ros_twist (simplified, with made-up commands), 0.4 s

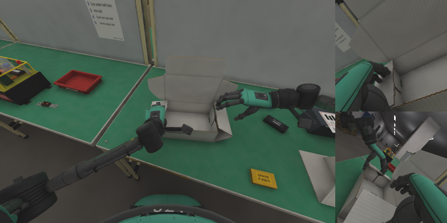R 430 -241 136, 13 48 -87, 19 85 49, 85, tips 15 -3 125, 21 97 126, 4 99 125, -12 97 122, -28 98 106. L 431 22 77, 30 -9 -95, -95 -6 -30, 91, tips 15 2 125, 20 -103 124, 3 -105 124, -13 -96 121, -28 -96 106. Base. Head 0 46. Camera 114 0 529, 63 0 -77, 0 -100 0

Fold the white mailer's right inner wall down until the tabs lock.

right_twist: {linear: {x: -0.003, y: -0.030, z: -0.025}, angular: {x: 0.13, y: -0.02, z: 0.05}}
right_gripper: {position: 0.073}
right_thumb: {thumb_x: 0.001, thumb_y: 0.015, thumb_z: -0.001}
right_index: {index_x: 0.000, index_y: -0.016, index_z: 0.000}
right_middle: {middle_x: 0.000, middle_y: -0.015, middle_z: 0.000}
right_ring: {ring_x: 0.000, ring_y: -0.014, ring_z: 0.000}
right_little: {little_x: 0.000, little_y: -0.014, little_z: 0.005}
left_twist: {linear: {x: 0.000, y: 0.000, z: 0.000}, angular: {x: 0.00, y: 0.00, z: 0.00}}
left_gripper: {position: 0.077}
left_thumb: {thumb_x: 0.001, thumb_y: 0.009, thumb_z: -0.002}
left_index: {index_x: 0.001, index_y: -0.004, index_z: 0.000}
left_middle: {middle_x: 0.000, middle_y: -0.003, middle_z: -0.001}
left_ring: {ring_x: 0.000, ring_y: 0.000, ring_z: 0.000}
left_little: {little_x: 0.000, little_y: 0.000, little_z: 0.000}
cmd_vel: {linear: {x: 0.000, y: 0.000}, angular: {z: 0.000}}
head: {pan: 0.00, tilt: 0.00}
